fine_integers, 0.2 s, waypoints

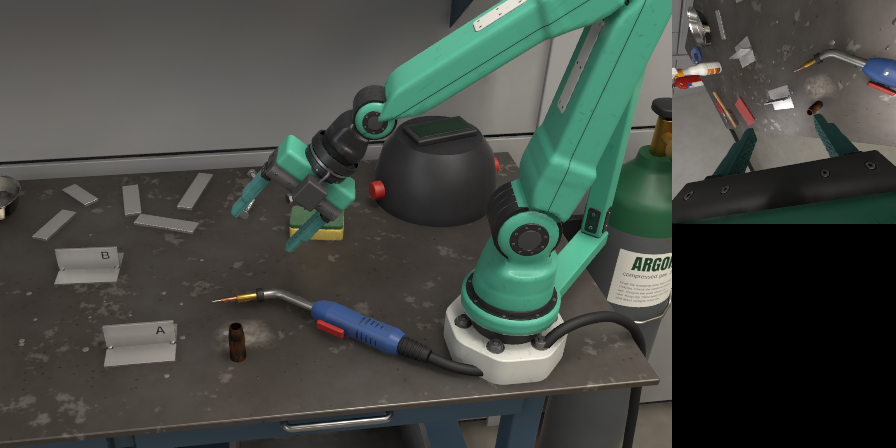R 277 200 204, 52 37 -77, -61 -47 -64, 80. Camera -315 827 779, 50 -66 -56, -79 -61 1
27730,20035,20368,-22348,11176,-4156,8001

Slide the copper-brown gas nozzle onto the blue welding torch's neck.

27837,21599,18138,-24690,6578,-5414,7601
